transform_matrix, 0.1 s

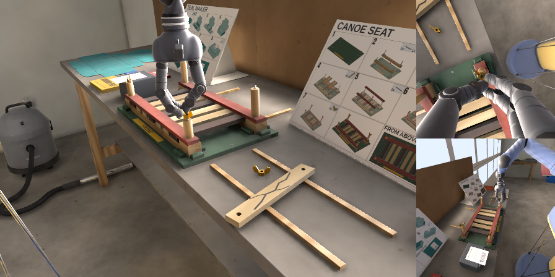R 583 -220 944, -6 -4 -100, -90 44 3, 0, tips 0 -5 175, 15 7 178, -15 5 176. Base. Camera 256 -957 1244, 42 80 -43, 86 -50 -8
matrix: -0.435 -0.899 -0.057 0.583 -0.898 0.437 -0.038 -0.220 0.059 0.034 -0.998 0.944; gripper: 0.000; thumb: 0.000 -0.005 0.175; index: 0.015 0.007 0.178; middle: -0.015 0.005 0.176
base: 0.000 0.000 0.000

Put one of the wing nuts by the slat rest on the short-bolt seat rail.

matrix: -0.779 -0.623 -0.069 0.592 -0.624 0.782 -0.009 -0.222 0.059 0.036 -0.998 0.943; thumb: 0.000 0.008 0.169; index: 0.015 -0.011 0.169; middle: -0.015 -0.004 0.172
